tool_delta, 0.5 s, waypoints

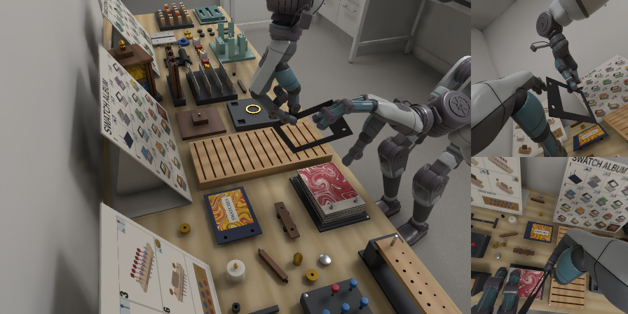R 121 428 597, 53 83 -17, -84 54 -3, 0, tips 10 55 149, 26 59 152, 9 56 78. L 208 449 540, -79 56 -25, 54 83 16, 119, tips 21 22 147, 30 -137 149, 6 -139 150. Base. Camera 650, 0 67 74, 100 1 0

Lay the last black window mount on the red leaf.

R493544469499502506501t513510498i501493497m500500500 L521502469507480509500t500491504i500508504m500507503 B500500500
